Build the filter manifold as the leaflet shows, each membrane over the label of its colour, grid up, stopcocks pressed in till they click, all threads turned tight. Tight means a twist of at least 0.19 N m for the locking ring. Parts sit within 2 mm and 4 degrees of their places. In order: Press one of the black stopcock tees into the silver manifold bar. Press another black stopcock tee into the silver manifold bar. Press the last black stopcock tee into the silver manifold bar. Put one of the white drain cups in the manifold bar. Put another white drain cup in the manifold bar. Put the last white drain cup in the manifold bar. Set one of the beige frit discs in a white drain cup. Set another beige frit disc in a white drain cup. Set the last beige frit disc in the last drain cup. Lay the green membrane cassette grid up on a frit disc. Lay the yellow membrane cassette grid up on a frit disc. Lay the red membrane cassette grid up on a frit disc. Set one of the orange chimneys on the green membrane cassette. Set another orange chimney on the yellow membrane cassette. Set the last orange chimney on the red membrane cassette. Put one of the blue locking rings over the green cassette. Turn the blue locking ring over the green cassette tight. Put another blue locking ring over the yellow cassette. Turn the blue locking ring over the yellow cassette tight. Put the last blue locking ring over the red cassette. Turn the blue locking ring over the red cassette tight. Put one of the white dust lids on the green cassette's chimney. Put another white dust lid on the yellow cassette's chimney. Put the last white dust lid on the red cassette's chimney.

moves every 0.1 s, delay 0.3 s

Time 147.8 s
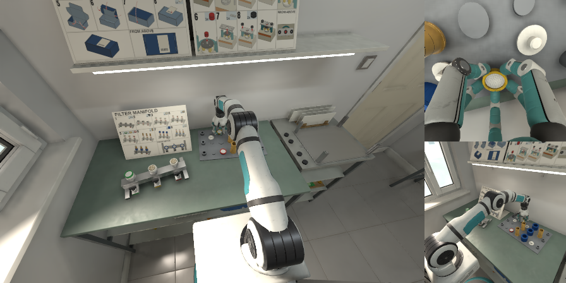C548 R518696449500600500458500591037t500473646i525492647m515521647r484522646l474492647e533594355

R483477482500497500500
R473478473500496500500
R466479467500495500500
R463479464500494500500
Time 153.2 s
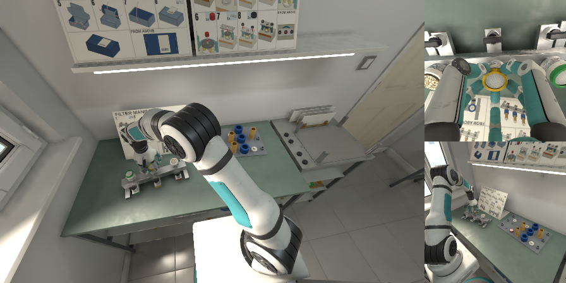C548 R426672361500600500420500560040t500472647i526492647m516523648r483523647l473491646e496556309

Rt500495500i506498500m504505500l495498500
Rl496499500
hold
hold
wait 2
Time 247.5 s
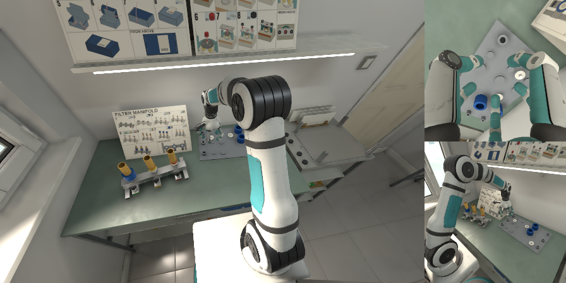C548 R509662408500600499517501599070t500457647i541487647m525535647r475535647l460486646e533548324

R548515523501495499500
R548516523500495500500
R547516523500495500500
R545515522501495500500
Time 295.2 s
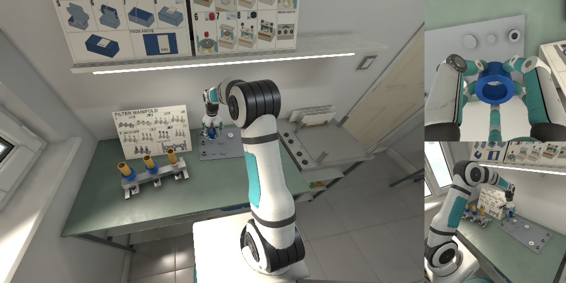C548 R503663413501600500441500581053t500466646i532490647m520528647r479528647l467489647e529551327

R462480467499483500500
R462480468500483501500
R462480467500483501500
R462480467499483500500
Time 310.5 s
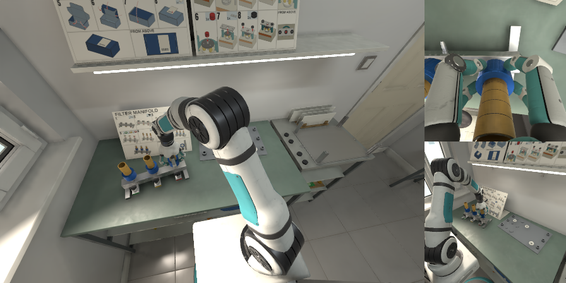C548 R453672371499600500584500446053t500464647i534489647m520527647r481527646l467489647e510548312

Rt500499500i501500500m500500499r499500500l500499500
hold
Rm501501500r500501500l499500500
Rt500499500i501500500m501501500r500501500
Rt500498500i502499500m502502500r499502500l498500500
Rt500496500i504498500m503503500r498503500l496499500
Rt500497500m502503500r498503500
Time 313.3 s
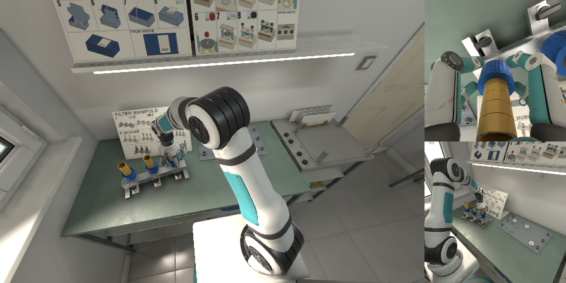C548 R453672371500600500437500578066t500459647i539487647m524533647r476533647l462487647e509548312

R501499500501447500500
R501499499500447500500
R501499499500447500500
R502499499500448500500
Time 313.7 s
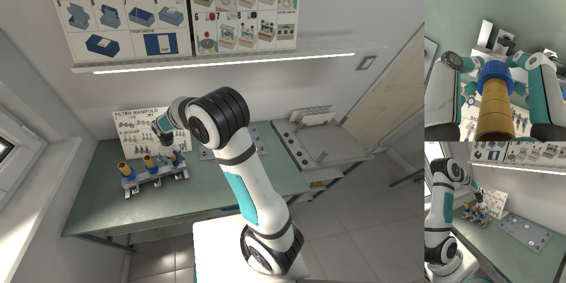C548 R453672371500600500400500501066t500459647i539487647m524533647r476533647l462487647e509548312

R502499499500448500500
R501498499501447500500
R501499499501447500500
R501499499500448500500
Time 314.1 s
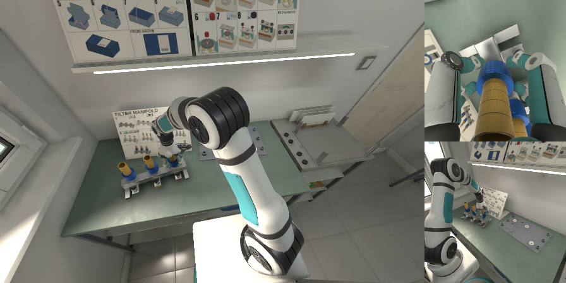C548 R453672371500600500429500430066t500459647i539487647m524533647r476533647l462487647e509548312

R501499499500448500500
R501499500500447500500
R501499499500455500500
R501499499500476501500
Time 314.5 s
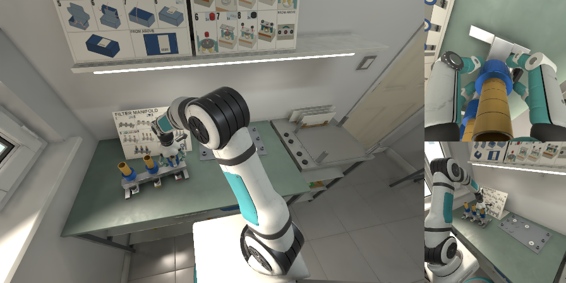C548 R453672371500600500490500401066t500459647i539487647m524533647r476533647l462487647e509548312

R502498499500493501500
hold
Rt500503500i496502500m498497500r502497500l504501500
Rt500506500i494502500m497495500r503496500l506502500
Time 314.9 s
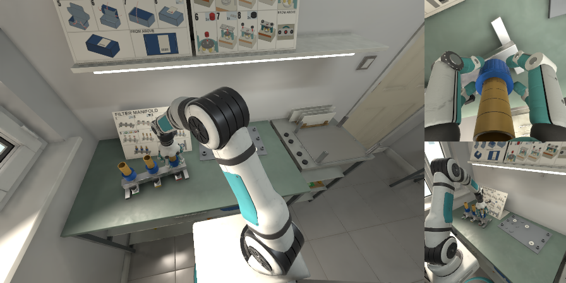C548 R453672371500600500548500412066t500459647i539487647m524533647r476533647l462487647e509548312

Rm497495500r503496500
Rt500506500i494502500m497495500r503496500l501501500
R501499499t500500499i494502500m497495500r503496500
Ri497501499m496495500r503496500
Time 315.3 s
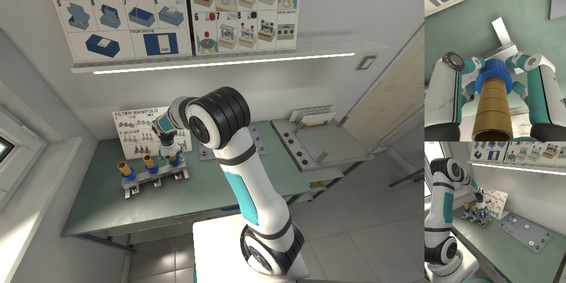C548 R453672371499600500549500413061t500462647i537488647m522531647r478531647l464488647e510548312

Rt500505499i496501498m498497499r502497499l506501498
Rt500509498i492503496m496494496r504494497l511503496
R501500499500508500500t500510498i490504496m495493496r505493496l513504496
R501499499500528500500t500509497m494492496
R501499499500545500500r505492497l511502497
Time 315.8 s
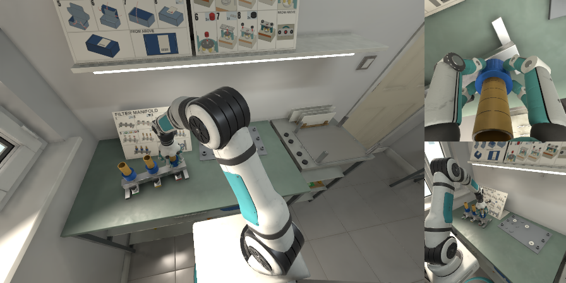C548 R453672371499600500548500413053t500464647i532489647m519526647r480528647l465489647e509548312

R501499499500552500500
R502499499500553500500
R502499499500553500500
R502499499499553500500
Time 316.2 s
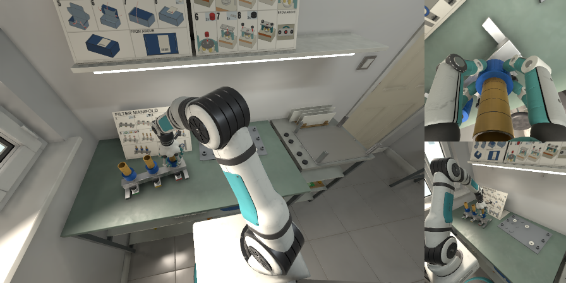C548 R453672371499600500504500400052t500465647i532490647m520526647r480528646l466490647e509548312

R502499499499553500500
R502499499500553500500
R502498499500552500500
R502498499499552500500
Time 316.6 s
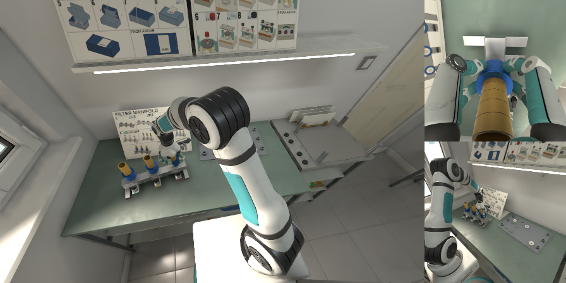C548 R453672371499600500439500421052t500465647i532490647m519527647r480528647l466490647e510548312

R502499500499553500500
R503498499500553500500
R503498499500553500500i490502497r505491496l512501496
R503498499499553500500
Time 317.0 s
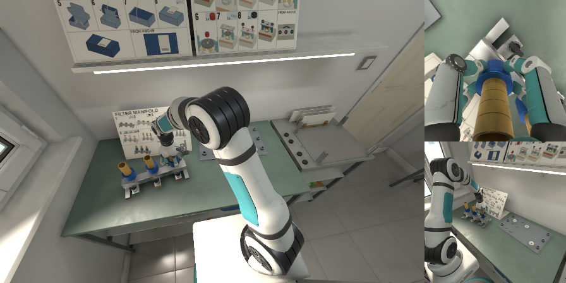C548 R453672371500600500400500497052t500465647i532490647m519527647r480528647l466490647e510548312

R503498499499553500500
R503498499500553500500
R503498499500553500500
R503498499500553500500
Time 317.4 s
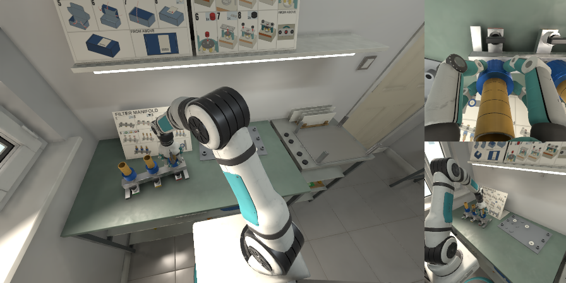C548 R453672371500600500427500569053t500466646i532490647m520528647r481529647l466491647e510548312

R503498499500553500500
R503498498500553500500
R503498498500553501500t500507498m492492496r503490497l511499497
R503498498500553500500
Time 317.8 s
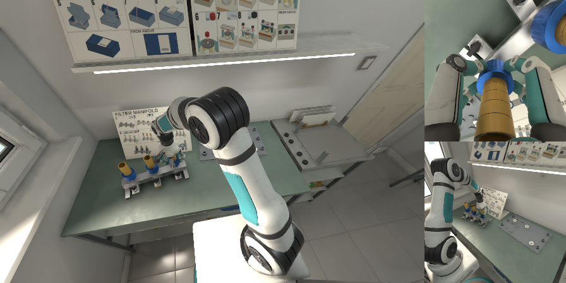C548 R453672371500600500488500599053t500466646i533490647m521527647r481529646l467491647e510548312

R502498498499552500500
R502498498500552500500
R502498498500553500500
R502498498500553500500
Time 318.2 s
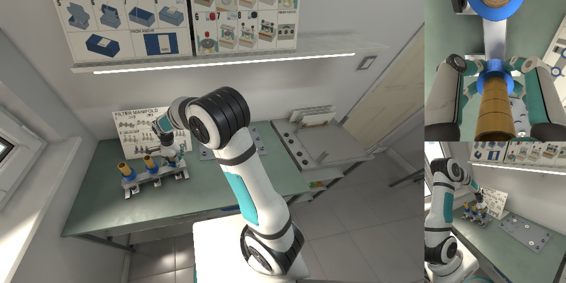C548 R453672371500600500569500572053t500465647i533490647m520527647r481528646l467490647e510548312

R502498498500553500500
R502498498500553500500
R501498498500550500500
R501498498500533500500
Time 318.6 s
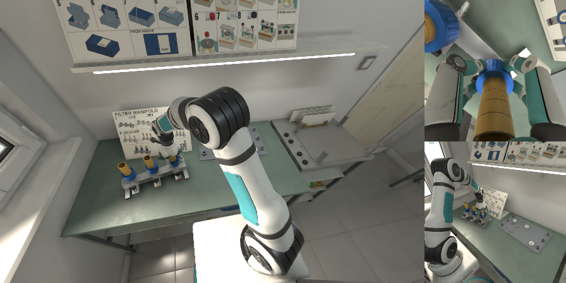C548 R453672371500600500599500512052t500465647i533489647m520527647r481527646l467489647e510548311

R501498499500513500500
hold
hold
hold
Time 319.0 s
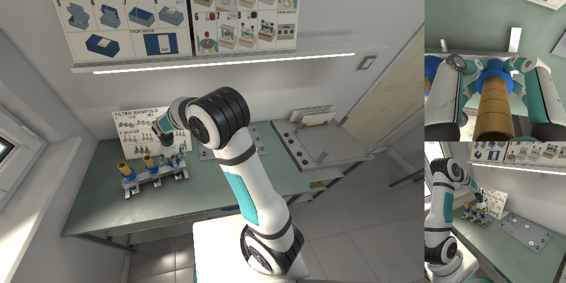C548 R453672371500600501585501447052t500464647i532489647m520526647r480527646l467489647e509548311

Rt500506498i491503497m495494497r503493498l509501497
Rt500502499i497501499m498498499r501497499l503500499
Rt500499500i500499500m501500500r500501500l499500500
Ri501500500m500501500
Ri501500500m500501500r500501500
R501498499t500499500i501500500m500501500r499501500l499500500
Rt500497500i502499500m502502500r498502500l498499500
Rt500494500i506498500m504505500r497504500l495498500
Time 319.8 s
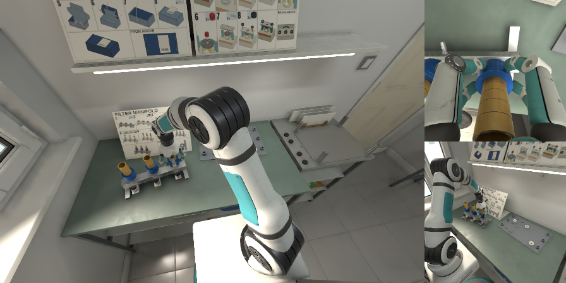C548 R453672371500600500584501446055t500463647i534489648m520528647r480529647l465489647e509548312

Rt500497499i505498499l496498499
Ri503499499l498499499
R501499499500498500500r499501500
R501499499500480500500
R501499499500460500500
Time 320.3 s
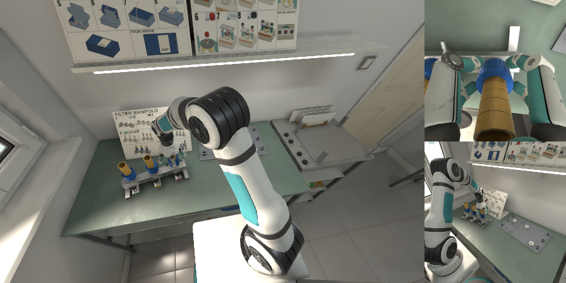C548 R453672371500600500584500446065t500458647i539487647m523532647r477532647l461487647e509548312

R502499499500450500500
R502499499500448500500
R501499499500447500500
R501499500500447500500
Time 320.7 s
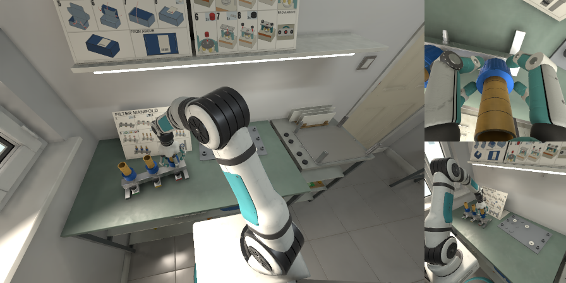C548 R453672371500600500596500473066t500459646i539487647m524533647r476533647l461487647e509548312

R501499500500447500500
R501498499500447500500
R501498499500447500500
R501499499500447501500
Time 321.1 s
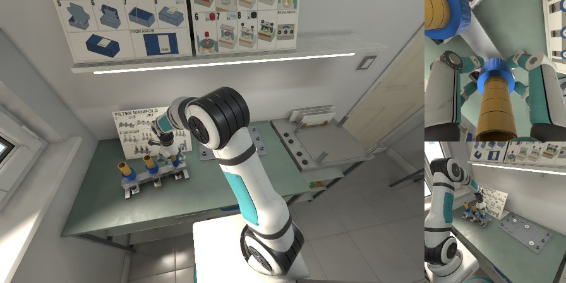C548 R453672371500600500587500549066t500459646i539487647m524533647r476533647l461487647e509548312

R501499499500448501500
R502499499501448500500
R502499499501447500500
R501499499500447500500
